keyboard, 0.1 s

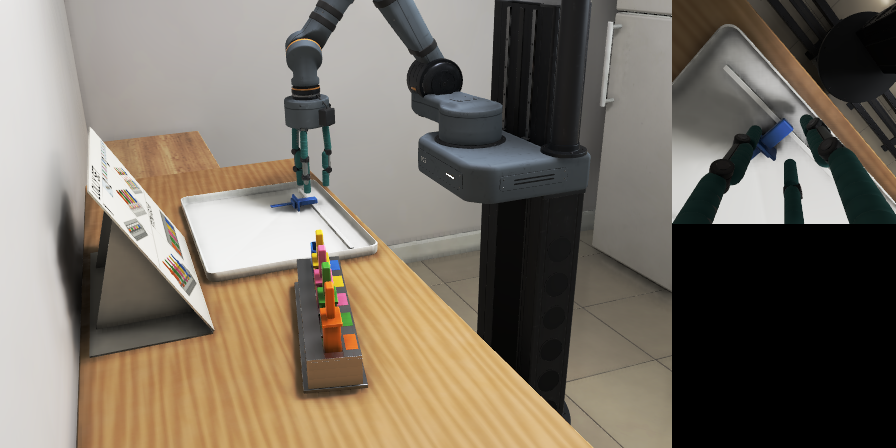R -79 504 1533, 0 100 0, 95 0 31, 56. Base. Camera 568, -2 37 93, 100 4 0

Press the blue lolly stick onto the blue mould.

> d1 f7 x14
